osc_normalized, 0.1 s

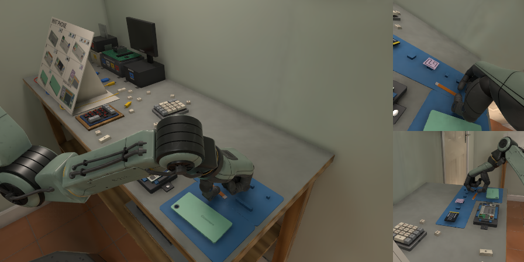R 407 -465 8, 5 7 -100, 95 -30 3, 3, tips 22 41 128, 24 73 131, 8 52 88, -13 48 79. Camera 40 -660 461, 67 48 -56, 58 -82 -2

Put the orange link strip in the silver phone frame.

[-0.005, -0.010, 0.003, 0.000, 0.000, 0.000, 0.95, 0.000, 0.000, 0.000, 0.000, 0.000, 0.000, 0.000, 0.000, 0.000, 0.000, 0.000, 0.000]
